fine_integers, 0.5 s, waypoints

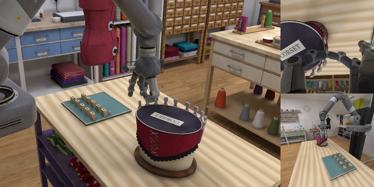R 578 -124 985, -1 -7 -100, 33 94 -7, 2, tips 0 -14 156, 30 96 176, 0 11 159, -30 94 176. Base. Camera -201 -898 1520, 63 65 -42, 73 -68 4
57784,-12409,98452,-5218,-30954,1108,200,0,-1425,15628,3034,9610,17602,0,1105,15868,-3034,9395,17600,0,0,0

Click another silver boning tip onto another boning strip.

57722,-12471,98048,-5215,-30931,1100,0,0,-625,15141,3034,9635,17593,0,-485,15000,-3034,9406,17591,2,1,-2
